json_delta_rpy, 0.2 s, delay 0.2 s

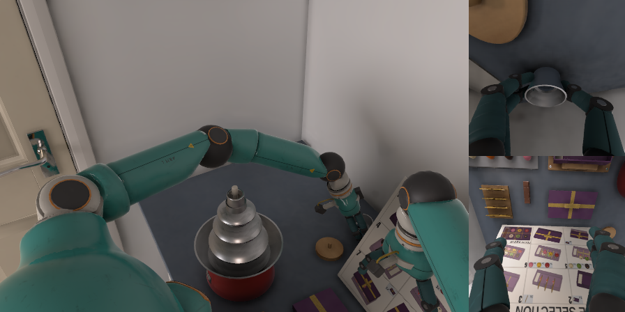R 493 -120 246, 0 0 -100, 0 100 0, 126, tips 0 -75 146, 12 74 147, -12 74 147. L 711 172 25, 37 -20 -91, 48 88 0, 38, tips 0 28 145, 12 -27 146, -12 -28 146. Base. Camera 48 -389 924, 37 70 -62, 86 -50 -5

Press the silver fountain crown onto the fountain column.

{"left": {"position": {"x": -7.5, "y": 1.8, "z": 29.8}, "rotation": {"roll": 0.0, "pitch": -0.1, "yaw": -1.5}, "grip": 0.19}}
